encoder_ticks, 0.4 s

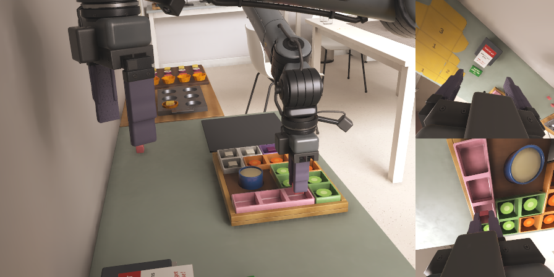R joints -7 12 -83 77 12 -64 88, 32 21 63, -1 0 -100, -27 -96 0, 20. L joints -1 13 -24 114 25 -108 13, 394 187 337, 5 4 -100, 22 -98 -3, 94. Torso joints 752. Base. Camera 462 658 517, -32 -86 -41, -93 37 -7
1966,2184,1100,2918,2186,1325,3051,20,2036,2191,1773,3347,2337,818,2199,94,752,0,0,2048

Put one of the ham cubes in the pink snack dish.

1963,2159,1112,2851,2176,1369,3052,18,2036,2191,1773,3347,2337,818,2199,94,752,0,0,2048
